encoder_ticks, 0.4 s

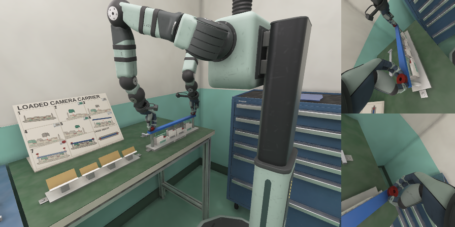R joints 111 -6 31 117 64 4 89, 397 -197 117, -1 0 -100, 37 -93 0, 22, tips 13 22 104, 20 59 105, 5 56 105, -8 36 47. L joints 118 20 -2 118 -29 5 -87, 401 159 115, 0 1 -100, -40 92 1, 23, tips 11 -22 104, 20 -56 105, 6 -58 105, -9 -37 47. Torso joints 818. Base. Camera -203 680 391, 65 -72 -25, -75 -66 -4
3311,1984,2399,3381,2774,2097,3066,22,13,22,104,20,59,105,5,56,105,-8,36,47,3385,2272,2030,3389,1720,2104,1062,23,11,-22,104,20,-56,105,6,-58,105,-9,-37,47,818,0,0,2048

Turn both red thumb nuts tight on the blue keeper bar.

3253,2037,2450,3135,2838,1732,3289,7,18,37,100,19,50,104,5,48,102,-8,36,47,3336,2155,1999,3167,1646,1669,785,8,14,-36,100,19,-48,103,5,-48,102,-9,-37,47,818,0,0,2048
